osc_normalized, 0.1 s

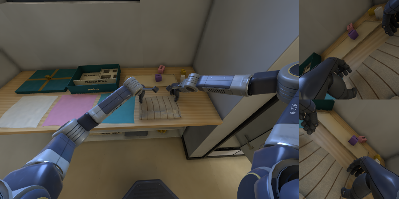R 612 -191 881, 1 0 -100, 99 17 1, 46, tips 15 16 124, 21 77 126, 4 77 125, -13 77 122, -28 79 109. L 610 19 881, 3 -1 -100, -99 12 -3, 44, tips 14 -17 124, 22 -77 125, 4 -77 126, -13 -77 121, -27 -79 109. Base. Camera 114 -6 1416, 67 -3 -74, -5 -100 0

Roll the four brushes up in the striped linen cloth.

[0.003, -0.004, 0.000, 0.002, -0.005, 0.000, 0.04, 0.000, 0.000, 0.000, 0.000, 0.000, 0.000, 0.000, 0.000, 0.000, 0.000, 0.000, 0.000, 0.000, 0.000, 0.000, -0.002, 0.002, -0.001, 0.001, 0.006, 0.005, 0.08, 0.000, 0.000, 0.000, 0.000, 0.000, 0.000, 0.000, 0.000, 0.000, 0.000, 0.000, 0.000, 0.000, 0.000, 0.000, 0.000, 0.000, 0.000]
